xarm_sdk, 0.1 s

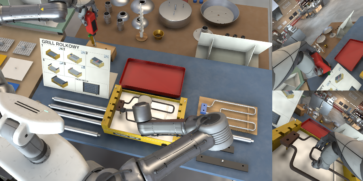R 533 -46 119, -2 10 -99, 95 32 1, 52, tips 13 16 134, 25 84 136, 7 84 135, -11 85 131. L 643 298 479, 0 0 -100, -100 0 0, 36, tips 14 -24 134, 26 -75 135, 7 -76 135, -11 -47 60. Base. Camera 20 -416 1280, 43 33 -84, 56 -83 -4
right.set_servo_cartesian([533.4, -45.6, 118.6, 179.1, -6.0, 109.0])
right.set_gripper_position(422)
right.move_thumb(12.9, 16.3, 134.0)
right.move_index(25.3, 83.8, 135.6)
right.move_middle(6.8, 84.2, 135.1)
right.move_ring(-11.0, 84.6, 131.0)
left.set_servo_cartesian([643.1, 298.3, 478.5, -179.8, 0.1, -89.8])
left.set_gripper_position(292)
left.move_thumb(14.2, -23.7, 133.9)
left.move_index(25.7, -75.4, 135.3)
left.move_middle(6.6, -75.8, 135.1)
left.move_ring(-10.7, -47.1, 60.2)
base.move(0.0, 0.0, 0.0)

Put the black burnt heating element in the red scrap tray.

right.set_servo_cartesian([540.3, -42.4, 146.9, 179.2, -6.0, 109.1])
right.set_gripper_position(303)
right.move_thumb(14.0, 42.4, 129.0)
right.move_index(24.3, 69.8, 133.6)
right.move_middle(6.7, 76.5, 133.3)
right.move_ring(-10.7, 80.9, 130.4)
left.set_servo_cartesian([642.8, 298.3, 479.6, -179.9, 0.1, -89.8])
left.set_gripper_position(171)
left.move_thumb(19.2, -60.7, 120.9)
left.move_index(23.3, -58.3, 130.3)
left.move_middle(6.3, -56.8, 127.1)
left.move_ring(-11.1, -46.4, 60.3)
base.move(0.1, 0.0, 0.0)
